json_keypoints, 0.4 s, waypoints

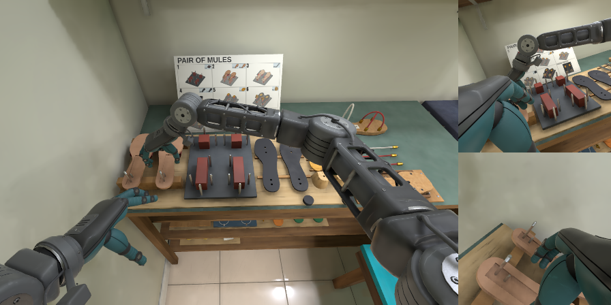R 654 -207 979, 1 1 -100, 65 76 2, 70, tips 15 4 125, 24 89 126, 6 90 125, -10 40 66. L 437 -51 1107, -14 -39 -91, -70 69 -18, 96, tips 15 12 123, 21 -106 124, 4 -106 125, -13 -107 122. Head -46 50. Camera 213 -56 1522, 44 -46 -77, -72 -69 0
{"right": {"points": [652.2, -208.7, 1098.5, 624.4, -241.3, 977.6, 682.9, -172.6, 979.4], "thumb": [14.9, 4.2, 124.6], "index": [23.8, 89.3, 125.5], "middle": [5.8, 89.5, 125.3], "ring": [-9.9, 40.2, 66.1]}, "left": {"points": [454.6, -4.8, 1216.3, 397.0, -10.8, 1096.2, 477.7, -91.4, 1117.6], "thumb": [15.0, 12.0, 123.1], "index": [21.1, -105.7, 124.2], "middle": [4.0, -106.2, 125.3], "ring": [-12.5, -106.9, 121.5]}, "head": [-0.810, 0.877]}

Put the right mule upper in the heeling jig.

{"right": {"points": [653.0, -208.1, 1066.9, 624.8, -240.1, 946.0, 682.6, -170.9, 947.8], "thumb": [15.1, 4.4, 124.4], "index": [23.8, 88.8, 125.4], "middle": [5.8, 89.7, 125.3], "ring": [-9.9, 41.0, 66.2]}, "left": {"points": [454.6, -5.0, 1216.3, 396.9, -11.1, 1096.2, 477.7, -91.6, 1117.6]}, "head": [-0.808, 0.878]}
